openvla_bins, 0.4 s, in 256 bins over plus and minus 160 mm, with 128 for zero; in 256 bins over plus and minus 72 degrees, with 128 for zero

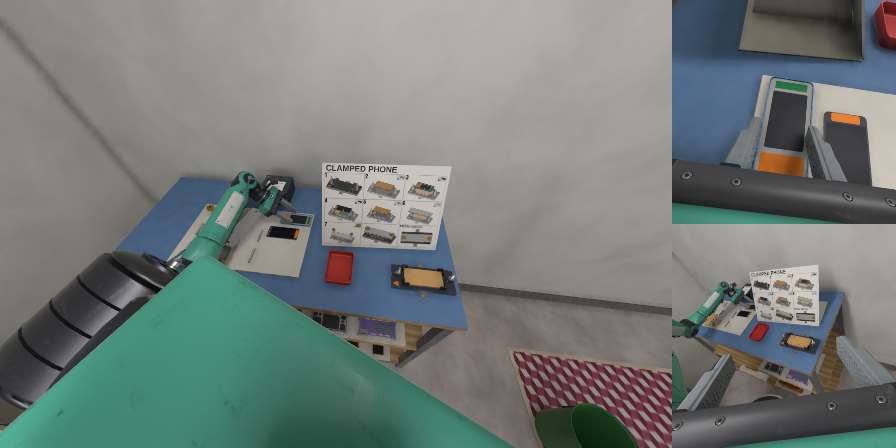R 514 117 147, -46 -30 84, 89 -21 41, 110. L -180 -38 901, 70 51 50, -14 79 -60, 48. Base. Head 30 50. Camera 1561, 0 -64 -77

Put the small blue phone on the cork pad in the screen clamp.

128 128 128 128 128 128 255 127 125 125 129 127 128 92 128 128 128 128 128
